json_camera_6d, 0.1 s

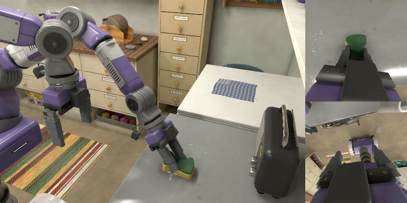R -197 67 591, 0 87 50, -40 46 -80, 94. L 77 187 731, 51 86 6, -56 38 -74, 39. Camera 553, 0 -87 -50
{"right": {"position": [-0.197, 0.067, 0.591], "rotation": [0.918, 0.201, -0.343, -0.397, 0.457, -0.796], "gripper": 0.094}, "left": {"position": [0.077, 0.187, 0.731], "rotation": [0.654, -0.340, -0.676, -0.562, 0.380, -0.735], "gripper": 0.039}}

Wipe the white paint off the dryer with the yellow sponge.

{"right": {"position": [-0.196, 0.067, 0.591], "rotation": [0.918, 0.202, -0.342, -0.397, 0.458, -0.795], "gripper": 0.094}, "left": {"position": [0.064, 0.203, 0.710], "rotation": [0.660, -0.333, -0.674, -0.563, 0.375, -0.737], "gripper": 0.037}}
